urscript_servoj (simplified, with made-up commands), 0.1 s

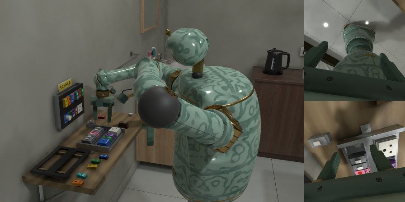R joints 93 84 -89 104 120 -95 -14, 431 -456 921, 5 9 -99, -89 45 0, 66. L joints 134 38 -87 136 -87 106 -115, 279 122 1112, 0 0 -100, 0 -100 0, 110. Torso joints 288. Base. Camera 409 1042 1567, -14 -93 -35, -99 15 2
right: servoj([1.6149, 1.4576, -1.5609, 1.8161, 2.1024, -1.6667, -0.2501])
right: rq_move(103)
left: servoj([2.3342, 0.6637, -1.5135, 2.3760, -1.5187, 1.8444, -2.0139])
left: rq_move(0)
set_torso([0.288])
set_base([0.000, 0.000, 0.0000])

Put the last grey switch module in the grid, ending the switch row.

right: servoj([1.5936, 1.4449, -1.5423, 1.6501, 2.1542, -1.6306, -0.4202])
left: servoj([2.3324, 0.6629, -1.5185, 2.3706, -1.5226, 1.8452, -2.0199])
set_base([0.000, 0.000, -0.0001])
